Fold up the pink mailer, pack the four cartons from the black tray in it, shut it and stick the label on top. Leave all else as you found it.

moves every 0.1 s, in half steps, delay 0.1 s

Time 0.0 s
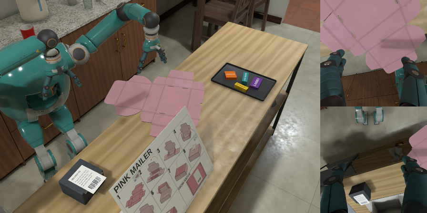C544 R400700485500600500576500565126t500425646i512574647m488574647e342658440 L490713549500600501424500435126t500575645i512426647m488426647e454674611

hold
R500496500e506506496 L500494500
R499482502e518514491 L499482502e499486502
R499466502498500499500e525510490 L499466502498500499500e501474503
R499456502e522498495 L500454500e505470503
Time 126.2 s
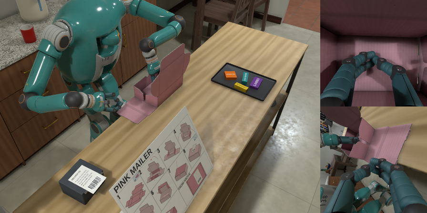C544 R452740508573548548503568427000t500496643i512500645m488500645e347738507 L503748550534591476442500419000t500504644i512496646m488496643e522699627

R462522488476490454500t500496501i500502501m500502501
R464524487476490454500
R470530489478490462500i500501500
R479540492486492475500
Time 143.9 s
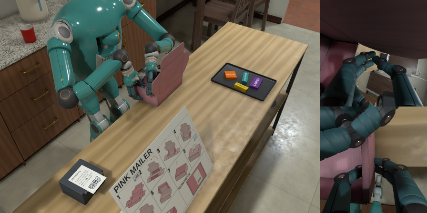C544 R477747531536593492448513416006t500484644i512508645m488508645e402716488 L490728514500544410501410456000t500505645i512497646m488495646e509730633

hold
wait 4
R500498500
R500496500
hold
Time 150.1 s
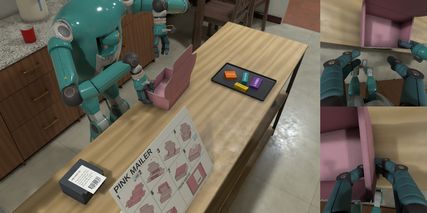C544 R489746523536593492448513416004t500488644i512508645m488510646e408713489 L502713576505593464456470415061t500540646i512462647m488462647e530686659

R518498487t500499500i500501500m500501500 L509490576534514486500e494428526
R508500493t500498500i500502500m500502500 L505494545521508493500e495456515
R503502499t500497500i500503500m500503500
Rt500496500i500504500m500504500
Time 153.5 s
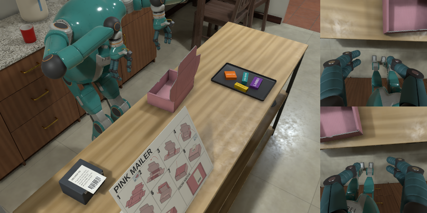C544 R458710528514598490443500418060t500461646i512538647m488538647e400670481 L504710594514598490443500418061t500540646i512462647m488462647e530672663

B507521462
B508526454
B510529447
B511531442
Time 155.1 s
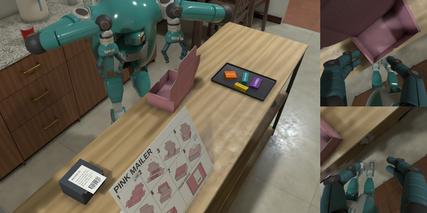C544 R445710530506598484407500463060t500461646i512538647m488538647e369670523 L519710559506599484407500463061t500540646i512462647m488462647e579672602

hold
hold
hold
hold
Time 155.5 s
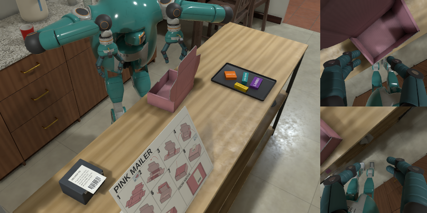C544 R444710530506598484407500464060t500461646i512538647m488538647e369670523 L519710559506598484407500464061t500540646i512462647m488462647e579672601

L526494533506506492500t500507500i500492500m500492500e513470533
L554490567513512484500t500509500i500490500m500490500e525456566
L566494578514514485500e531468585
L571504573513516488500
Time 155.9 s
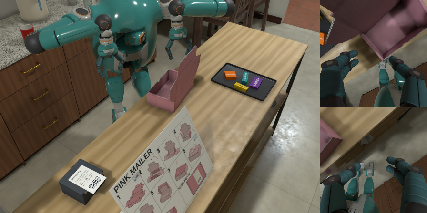C544 R444710530506598484407500464060t500461646i512538647m488538647e369669523 L525709566511599488405507468071t500545646i512456647m488456647e582667609

L578512559508516493500
L586520547505514498500
L591526537502512501500
L595528525499512502500
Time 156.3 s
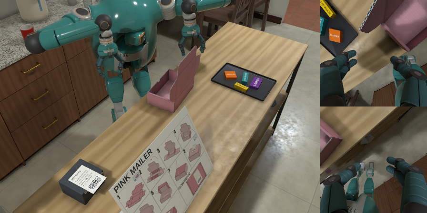C544 R444710530506598484407500464060t500461646i512538647m488538647e369670523 L545712581515599493403513481079t500548646i512452647m488452647e587664634

L597530512497510505500
L597530503496510507500
L599530498495510506500
L600530496493508505500
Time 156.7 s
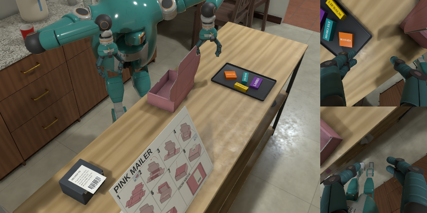C544 R444710530506598484407500464060t500461646i512538647m488538647e369670523 L566719583510599490401508489079t500548646i512452647m488452647e583655658

L599532494493506505500
L598532491495506506500
L597530488495508506500
L591528487493506505500
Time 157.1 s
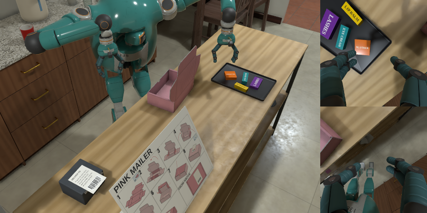C544 R444710530506598484407500464060t500461646i512538647m488538647e369670523 L588726582503599485400502493079t500548646i512452647m488452647e581653663

L555518492
L517506497
hold
L497500501500500500500
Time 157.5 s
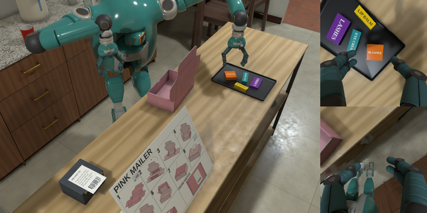C544 R444710530506598484407500464060t500461646i512538647m488538647e369670523 L598729580501598483400500495079t500548646i512452647m488452647e582655661

hold
hold
L496526500
L492552503
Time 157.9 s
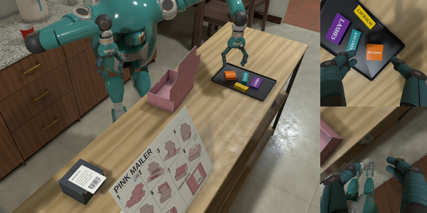C544 R444710530506598484407500464060t500461646i512538647m488538647e369670523 L598730580501598482400500495079t500548646i512452647m488452647e582655661

L493558501
L496550500
L497542501
L498536499t500495500i500503500m500504500
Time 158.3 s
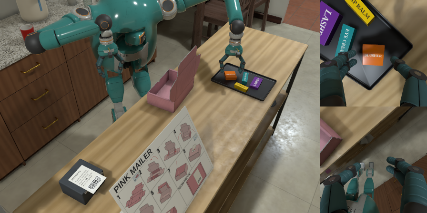C544 R444710530506598484407500464060t500461646i512538647m488538647e369670523 L596742581501598483400500495079t500548646i512452647m488452647e584658659

L498526499i500504500
L500516500i500504500m500505500
Lt500498500i500504500m500505500
Lt500496500i500505500m500505500
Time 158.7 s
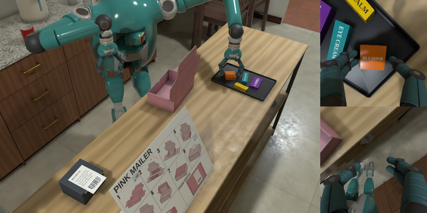C544 R444710530506598484407500464060t500461646i512538647m488538647e369670523 L596747580501598483400500495071t500544646i512456647m488457647e585660658

Lm500505500
L500500500t500496500i500505500m500505500
Lt500495500i500505500m500505500
Lt500495500i500505500m500505500
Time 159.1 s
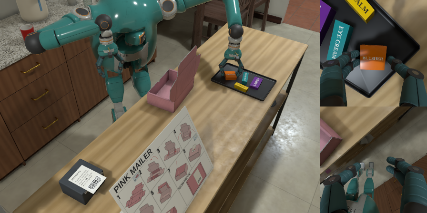C544 R444710530506598484407500464060t500461646i512538647m488538647e369670523 L596747580501598483400500495062t500540646i512460647m488461647e585660658

Lt500495500i500505500m500505500
Lt500500499i500505500m500501500
Lt500498500i500501500m500501500
Lt500494499i500503499m500504499
Lt500490499i500505499m500506499
Lt500490498i500507499m500507499
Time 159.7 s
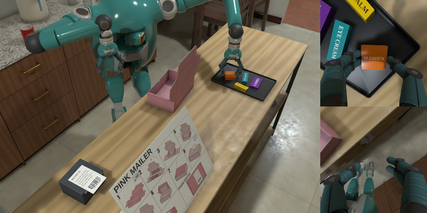C544 R444710530506598484407500464060t500461646i512538647m488538647e369670523 L596747580501598483400500495054t500537646i512465647m488465647e585660658

Lm500507499
Lt500490498i500508499m500508499
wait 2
L500472500
L497442501
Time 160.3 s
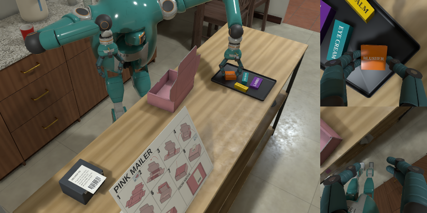C544 R444710530506598484407500464060t500461646i512538647m488538647e369670523 L596747580501598483400500495053t500535645i512465647m488465647e585660658

L486432502504492500500
L468436502510482503500
L444442505514472503500
L423446511515464501500
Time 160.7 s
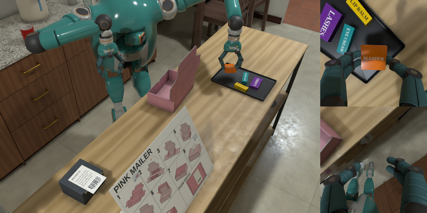C544 R444710530506598484407500464060t500461646i512538647m488538647e369670523 L593733581501599486401500489053t500535645i512465647m488465647e583656660

L413454517515462501500
L410462520513464500500
L407468516512464499500
L406474514510464498500
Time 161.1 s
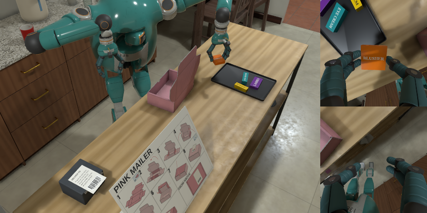C544 R444710530506598484407500464060t500461646i512538647m488538647e369670523 L574723584504600497407503462053t500535645i512465647m488465647e583656659

L403480510505466498500
L402484505504468497500e517526439
L402488494502468496500
L402494480500470496500
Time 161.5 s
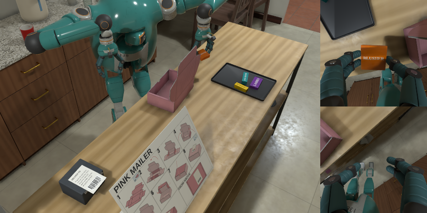C544 R444710530506598484407500464060t500461646i512538647m488538647e369670523 L556719587506600503419507442053t500535645i512465647m488465647e586661650

L408502465497470496500
L416504449493472496500
L427508437491476496500
L436510428491478496500e464518384
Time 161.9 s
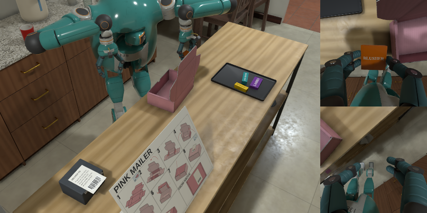C544 R444710530506598484407500464060t500461646i512538647m488538647e369670523 L533718579510599502436508424053t500535645i512465647m488465647e587670622

L447512418490480497500e460496406
L457514412487484498500e457496420
L465514409487486498500e459506430
L471514414489490499500e462512441
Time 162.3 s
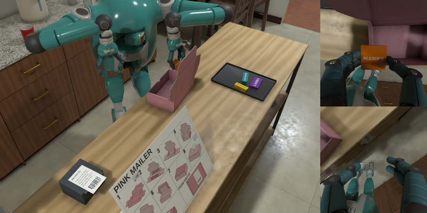C544 R444710530506598483407500464060t500461646i512538647m488538647e369670523 L521720561514599496448504415053t500535645i512465647m488465647e578672599

L484508447492494498500
L497504483
hold
hold
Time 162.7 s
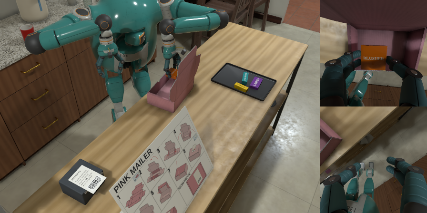C544 R444710530506598484407500464060t500461646i512538647m488538647e369670523 L517722549516598492453500412053t500535645i512465647m488465647e572673591

L504532497
L505564494
L507576495
L509572496
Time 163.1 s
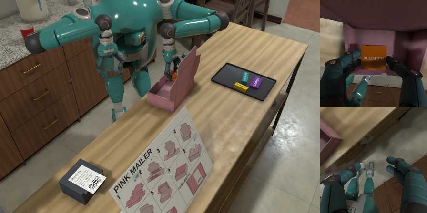C544 R444710530506598484407500464060t500461646i512538647m488538647e369670523 L518727549515598492452500412053t500535645i512465647m488465647e573678591

L506564496
L504554496
L504540497
L500526500t500493499i500506499m500506499
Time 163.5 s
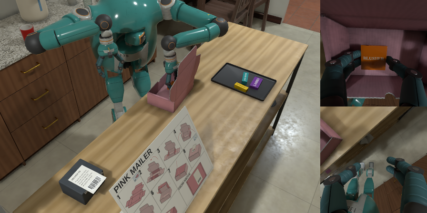C544 R444710530506598484407500464060t500461646i512538647m488538647e369670523 L519743548515598492452500412053t500535645i512465647m488465647e573686592

L500512500t500498500i500502500m500502500
L500504500t500501500i500499500m500499500
Lt500502500i500498500m500498500
Lt500503500i500496500m500497500
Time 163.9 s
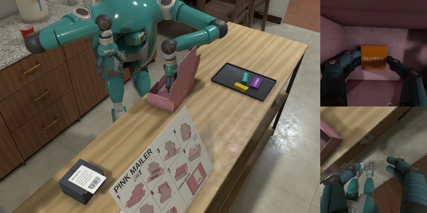C544 R444710530506598484407500464060t500461646i512538647m488538647e369670523 L520747547515598492452500412056t500537646i512464647m488464647e573688592

Lt500504500i500496500m500496500
Lm500495500
Lm500495500
Lm500495500
hold
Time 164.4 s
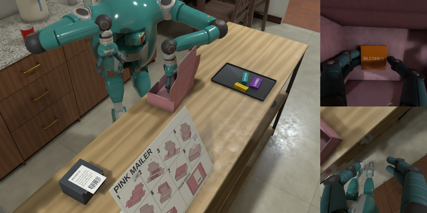C544 R444710530506598484407500464060t500461646i512538647m488538647e369670523 L520748547515598492452500412063t500541646i512460647m488461647e573688592

L500498500
L500490500
L497476501m500501500
L495452502m500502500
